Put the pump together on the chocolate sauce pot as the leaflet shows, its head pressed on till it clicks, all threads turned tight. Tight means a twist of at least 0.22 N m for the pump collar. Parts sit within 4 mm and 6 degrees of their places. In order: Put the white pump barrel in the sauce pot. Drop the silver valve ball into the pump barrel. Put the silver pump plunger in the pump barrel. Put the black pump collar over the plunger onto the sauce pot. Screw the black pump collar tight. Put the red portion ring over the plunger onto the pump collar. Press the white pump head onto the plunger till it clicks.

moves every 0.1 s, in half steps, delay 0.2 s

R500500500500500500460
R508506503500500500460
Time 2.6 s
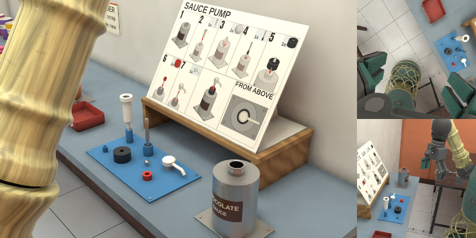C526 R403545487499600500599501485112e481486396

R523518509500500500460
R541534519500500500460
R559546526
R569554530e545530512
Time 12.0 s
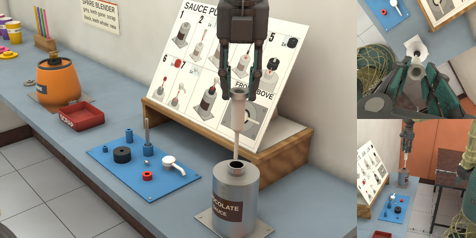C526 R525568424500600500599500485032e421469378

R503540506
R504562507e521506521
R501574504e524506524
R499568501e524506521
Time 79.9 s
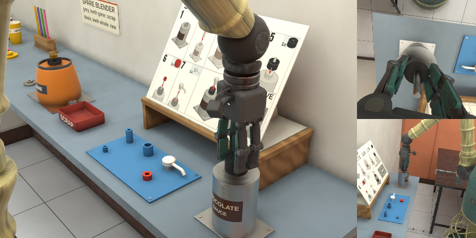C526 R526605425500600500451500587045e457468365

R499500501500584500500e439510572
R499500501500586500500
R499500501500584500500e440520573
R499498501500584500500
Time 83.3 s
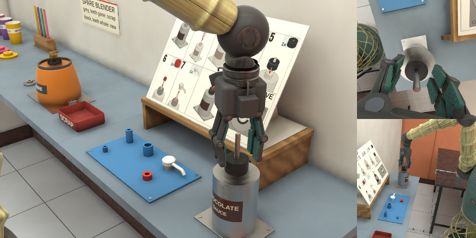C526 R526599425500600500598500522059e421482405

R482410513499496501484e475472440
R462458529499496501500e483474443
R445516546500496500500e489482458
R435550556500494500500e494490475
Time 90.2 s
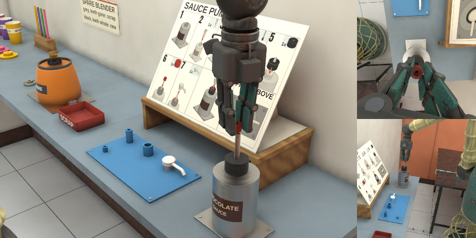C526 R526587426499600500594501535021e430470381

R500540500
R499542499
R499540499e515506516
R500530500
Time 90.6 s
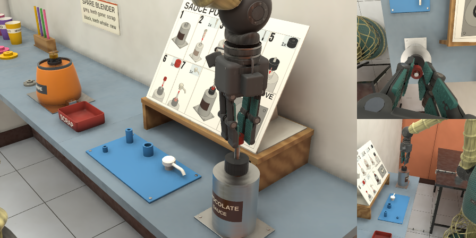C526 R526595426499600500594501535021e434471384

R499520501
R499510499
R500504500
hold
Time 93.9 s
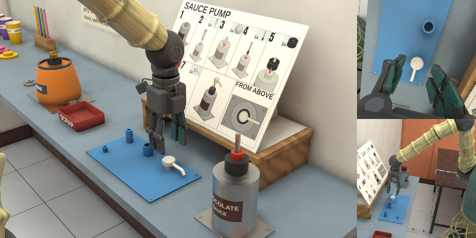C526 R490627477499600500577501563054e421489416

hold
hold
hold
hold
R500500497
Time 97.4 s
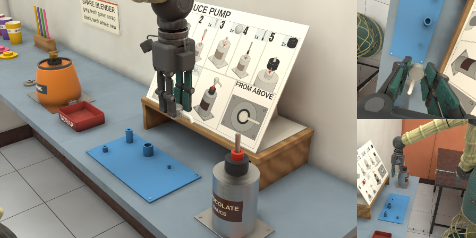C526 R498593464500600501577499563031e415476394

R553468408e521478451
R553476408e524480453
R551480413e527482456
R547488420e524486462
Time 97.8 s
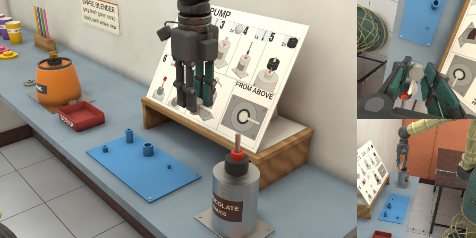C526 R509583445500600501577500563031e420471382

R534496441e519492476
R521504465e514496489
R509506486e507500499
R501502496e503500503
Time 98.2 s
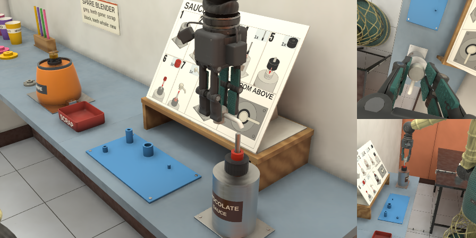C526 R518581430500600501577500563031e425468375

Re500500503
hold
hold
hold
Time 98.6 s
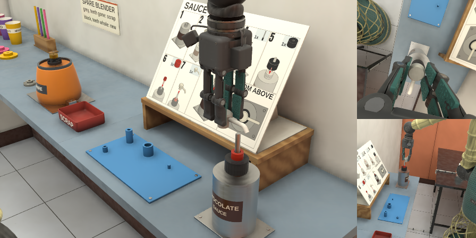C526 R519582428500600500577500563031e425468375

R517502494e504506518
R531504489e508512534
R531508489e513508527
R521512490e517504514
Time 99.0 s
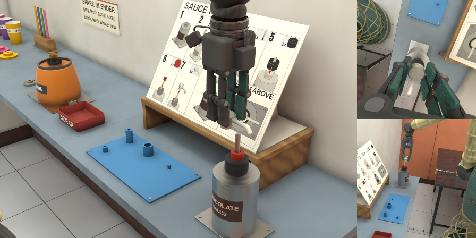C526 R523582427500600500577500563031e426469379

R513512493e516502507
R506516497e511502506
R501518499e507502504
R499516499e507502504
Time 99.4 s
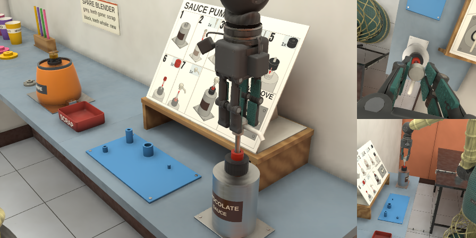C526 R526585426500600500577500563031e429470381

R499520499e508502506
R500522500e510502507
R499526501e511504509
R499530501e511504509
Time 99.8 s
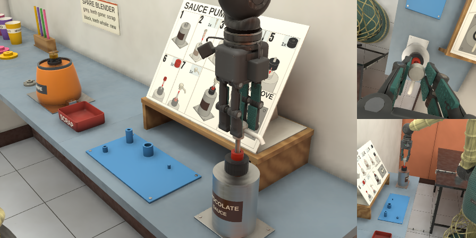C526 R526586426500600501577499563031e430470381

R500530500e511504509
Re510504507
hold
hold
R500512500
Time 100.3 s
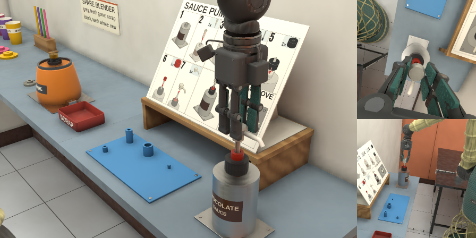C526 R526588426500600501577499563031e430470381

R500504500499498501519
R500502500
R499502501500500500500
R497498500
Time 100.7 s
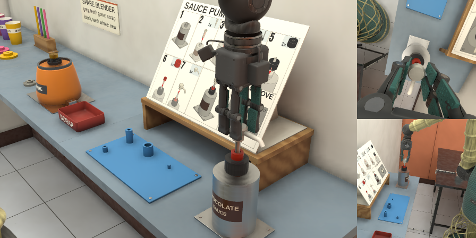C526 R526588426500600500577500564051e430470381

R499494499
R500482500
R500464500500500500520e484498493
R493442496e470496484
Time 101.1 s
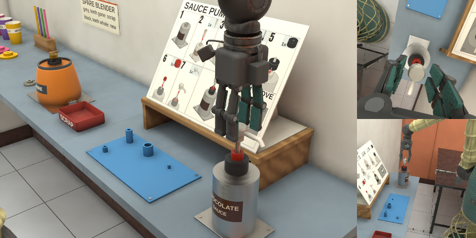C526 R526586426500600500577500564050e430470380

R487428490e465494473
R482428484e463494469
R480440483e463496472
R483458486e473496479
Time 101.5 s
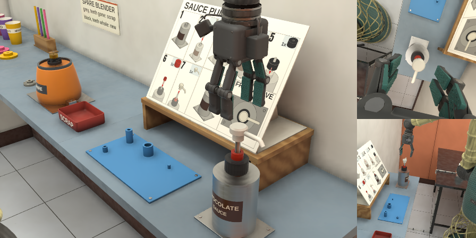C526 R524572424500600500577500564070e422469375

R489472491e483498486
R496486496
R499498499
hold
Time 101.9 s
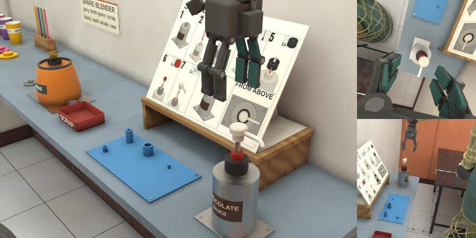C526 R521565422500600500577500564070e418468371

hold
hold
hold
hold
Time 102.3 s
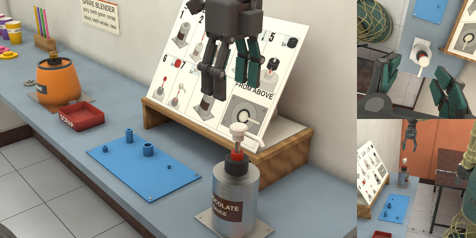C526 R521565422500600500577500564070e418468372

hold
hold
hold
hold
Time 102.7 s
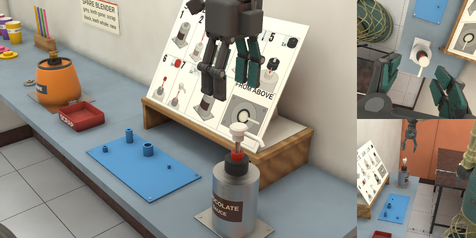C526 R521565422500600500577500564070e418468372

hold
hold
hold
hold
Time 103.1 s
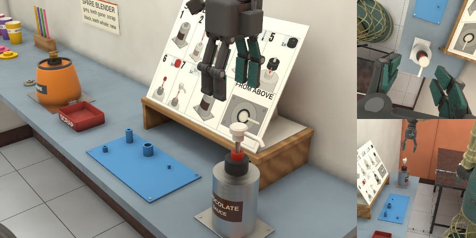C526 R521565422500600500577500564070e418468372

done
